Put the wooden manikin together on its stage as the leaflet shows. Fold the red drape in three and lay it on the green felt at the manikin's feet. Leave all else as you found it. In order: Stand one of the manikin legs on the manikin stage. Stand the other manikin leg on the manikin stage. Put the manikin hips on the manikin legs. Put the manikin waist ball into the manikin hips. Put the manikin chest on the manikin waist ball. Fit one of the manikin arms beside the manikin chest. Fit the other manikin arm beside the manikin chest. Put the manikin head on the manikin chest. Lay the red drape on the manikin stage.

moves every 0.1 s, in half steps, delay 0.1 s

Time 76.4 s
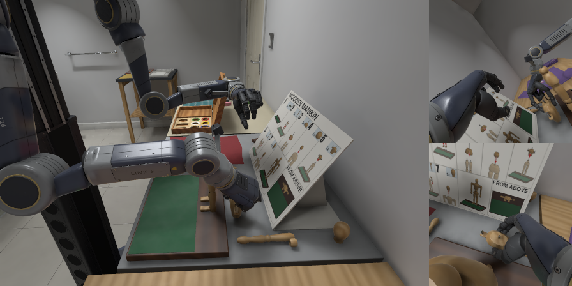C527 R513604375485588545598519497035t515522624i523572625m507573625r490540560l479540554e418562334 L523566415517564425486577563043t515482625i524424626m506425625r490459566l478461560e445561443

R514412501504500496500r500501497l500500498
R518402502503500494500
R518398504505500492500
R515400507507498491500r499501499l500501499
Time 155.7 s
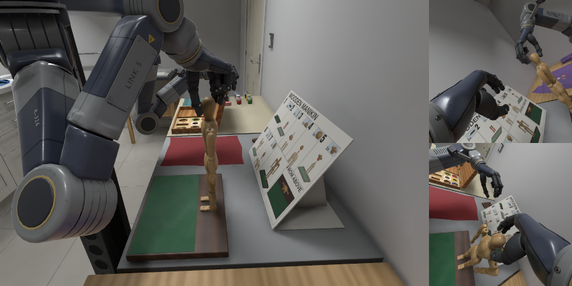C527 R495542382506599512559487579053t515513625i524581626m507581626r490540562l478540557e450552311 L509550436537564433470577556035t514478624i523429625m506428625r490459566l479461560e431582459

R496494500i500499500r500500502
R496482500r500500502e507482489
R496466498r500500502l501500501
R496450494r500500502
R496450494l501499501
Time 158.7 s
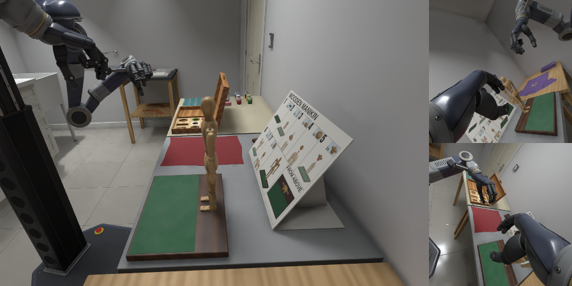C527 R416530403507599512560486579052t515513625i524580626m507581626r490540566l479539560e379541330 L431550458536564432470577557035t514478624i523429625m506428625r490459566l479461560e353582482

hold
hold
hold
hold
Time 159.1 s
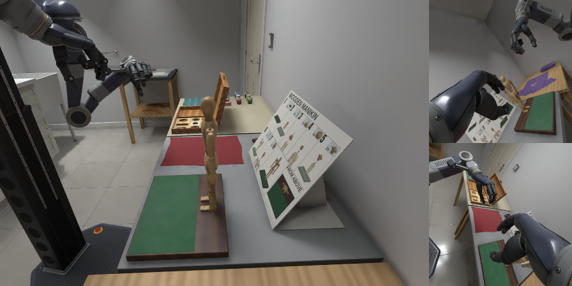C527 R418530402506599512560487579052t515513625i524580626m507581626r490540566l479539560e379541330 L433550457536564432470577557035t514478624i523429625m506428625r490459566l479461560e353582482

R490496503500500500500
hold
hold
hold
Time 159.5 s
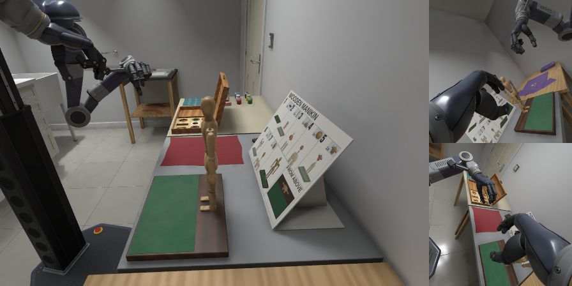C527 R416530402506599512560487579052t515513625i524580626m507581626r490540566l479539560e379541330 L432550458536564432470577557035t514478624i523429625m506428625r490459566l479461560e353582482

R507510507500504500500t500505500i500494500m500495500 L505510508504496502500t501502500i500498500m500498500
R513524517498508500500 L512522519508490505500
R527544530498512500500t500505500i500494500m500495500 L525538532515482511500
R540560541498518500500t500501499i500497499m500499499 L536554543521476514500
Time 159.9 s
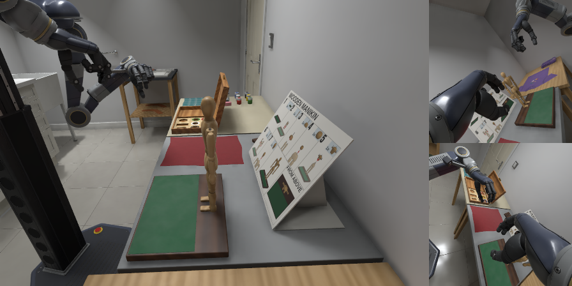C527 R420536406506599511564488576043t515517625i524574626m507576626r490540566l479539560e379544332 L435555462538570440462571559038t515480624i523427625m506427625r490459566l479461560e353582482

R548570544496522502500t500506499i500496499m499497499r500500499l500500499 L542562551523472516500
R550572546496522502500t500502500i500500499m500498500r500501500l499500500 L545566552524472518500
R550572546498522500500t500504500i500499500m500498500l500500499 L544566550524472520500
R550572546498524500500t500499500i500502500r500500501l500500501e513524533 L546564550522470520500
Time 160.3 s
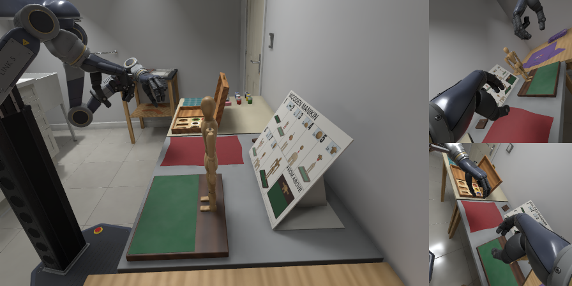C527 R431551415506600507576491564037t515521625i524572625m506574625r490541566l478539559e382550339 L445570473537584461441554560038t515480624i523427625m506427625r490459566l479461560e355582483

R550572546498524500500e517520535 L546564550522470522500
R550574546498522500500t500499500e517520541 L546566550520470522500
R550574546498522502500 L547566552518470523500
R550574546498524502500 L547566552518470525500
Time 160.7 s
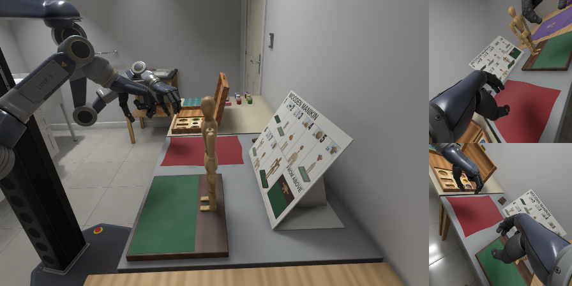C527 R443568425504600505586494551038t515520624i524573625m507573625r490540566l478539560e386554348 L455585486528594481420533551039t515480624i523427625m506427625r490459566l479461560e359582488

R550574546498524500500 L548566550516470527500
R550574546498522500500 L548566550514470527500
R550572544498524502500e526506550 L546564550512472525500
R552572544498524502500e529500554 L542560547510474523500
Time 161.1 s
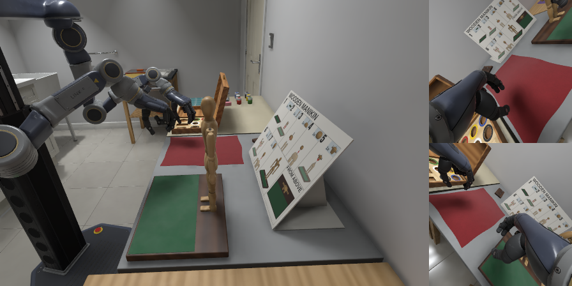C527 R454584435503600502594497535038t515520624i524574625m507573625r490540566l478539560e391557359 L465601498510599496407510534039t515480624i523427625m506427625r490459566l479461560e368582494

R552572544498524502500e527500558 L531544534507480517500
R550572544500522502500e525498562 L520526520505488512500
R548570542500522500500e525496564 L507512507
R545564538500522500500 L500502500500498500500
